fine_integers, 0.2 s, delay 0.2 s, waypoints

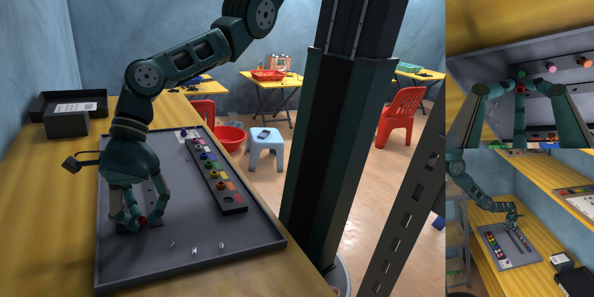R 562 114 29, -6 9 -99, -81 -58 0, 22, tips 0 -19 152, 17 10 152, -17 10 152. Base. Camera 671 536 394, -50 -74 -46, -84 54 5
56176,11428,2926,-27449,14104,1429,2169,0,-1862,15244,1665,961,15238,-1697,980,15246,0,0,0

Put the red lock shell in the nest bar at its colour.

56182,11430,2618,-27441,14101,1394,105,0,-721,14796,297,164,14580,-273,108,14603,-13,0,-3
